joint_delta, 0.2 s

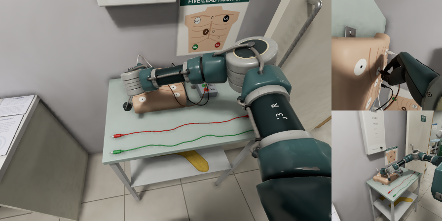R joints 94 18 -113 87 30 -71 37, 691 -43 79, 46 -66 -60, 81 59 -3, 1, tips 17 35 125, 16 57 126, 7 45 63, -10 43 56, -22 42 51. Torso joints 612. Base. Head -10 50. Camera 130 -15 529, 63 -11 -77, -17 -99 0

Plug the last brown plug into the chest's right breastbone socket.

R489491500490498483513499t503525490i505475488m500500501r500499501l500500500 B500500500
